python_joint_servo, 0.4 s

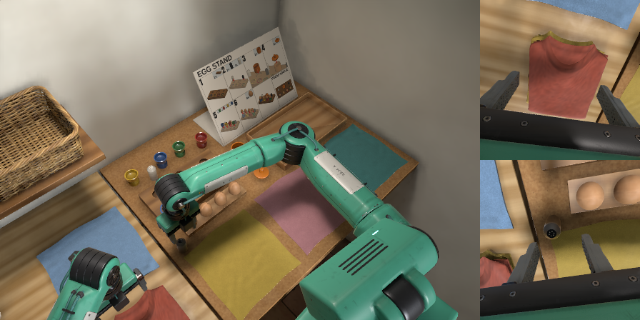R joints 90 13 -86 92 -89 94 -101, 557 36 104, 0 0 -100, 0 -100 0, 60. L joints 94 59 -79 121 99 -101 62, 479 274 167, -1 0 -100, 0 -100 0, 110. Torso joints 523. Base. Camera 90 266 1070, 44 -43 -79, -69 -72 1
right.servo_j([1.578, 0.234, -1.499, 1.614, -1.561, 1.647, -1.758])
right.gripper.move(0.060)
left.servo_j([1.641, 1.035, -1.382, 2.105, 1.732, -1.770, 1.088])
left.gripper.move(0.110)
torso.move(0.523)
base.move(0.000, 0.000, 0.000)

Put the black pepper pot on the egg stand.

right.servo_j([1.573, 0.200, -1.503, 1.570, -1.572, 1.636, -1.769])
left.servo_j([1.642, 1.053, -1.379, 2.105, 1.734, -1.776, 1.072])
